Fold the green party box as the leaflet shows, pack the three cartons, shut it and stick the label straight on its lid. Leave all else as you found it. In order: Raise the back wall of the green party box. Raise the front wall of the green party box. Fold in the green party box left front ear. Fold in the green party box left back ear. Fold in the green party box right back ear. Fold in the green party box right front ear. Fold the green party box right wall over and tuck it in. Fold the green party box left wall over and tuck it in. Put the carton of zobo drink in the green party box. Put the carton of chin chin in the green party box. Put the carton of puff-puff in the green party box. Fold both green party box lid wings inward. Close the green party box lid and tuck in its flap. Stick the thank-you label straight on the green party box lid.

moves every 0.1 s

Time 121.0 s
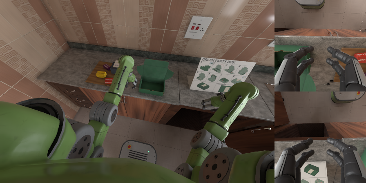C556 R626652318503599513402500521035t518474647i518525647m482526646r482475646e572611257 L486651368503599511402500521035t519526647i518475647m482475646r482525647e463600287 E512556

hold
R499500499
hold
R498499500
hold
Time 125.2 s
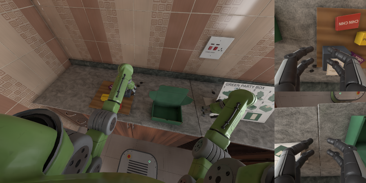C552 R625653319503599513402500520035t518474647i518525647m482526646r482475646e572612256 L482652369502599511401500514036t519526647i518474647m482475646r482526647e462601287 E512552

L449496538502466500500t500513500i500486500m500486500r500514500
L448497538502465501500t500511500m500488500
L448496538503465501500
L449496537503465501500
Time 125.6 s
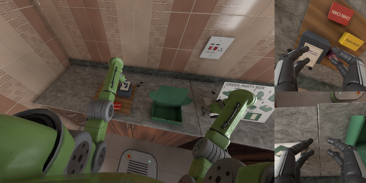C552 R625653319503599513402500520035t518474647i518525647m482526646r482475646e572612256 L461651384495599512406500466061t519539647i518462647m482462646r482538647e458597299 E512552

L450496536503466502500
L453497534503467502500
L462502527503474502500
L473508519502482501500
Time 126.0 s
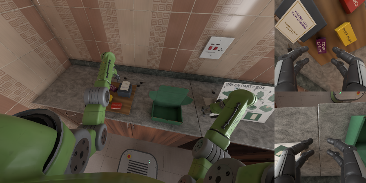C552 R625653319503599513402500520035t518474647i518525647m482526646r482475646e572612256 L443651398488599511429500429063t519540647i518461647m482461646r482539647e452591313 E512552

L486517510502491501500
L494521503
L499517499
hold
